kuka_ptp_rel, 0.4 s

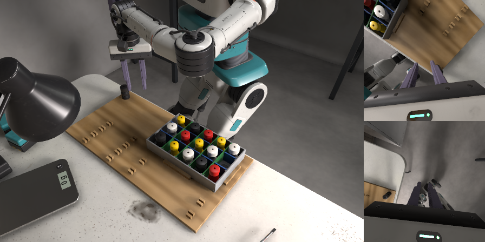R joints 88 69 -70 133 -78 104 -58, 319 -269 210, 0 0 -100, -84 -54 0, 24. L joints 82 25 -87 109 83 -92 -31, 389 60 101, -1 1 -100, 91 -41 -1, 41. Torso joints 308. Base. Camera 637 828 669, -36 -64 -68, -87 49 -1

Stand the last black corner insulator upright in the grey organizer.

R: PTP_REL {A1 -0.05, A2 -0.05, A3 -0.05, A4 0.05, A5 -0.09, A6 -0.04, A7 0.08}
L: PTP_REL {A1 -0.55, A2 -11.44, A3 -0.43, A4 -12.81, A5 -1.18, A6 0.60, A7 -1.33}
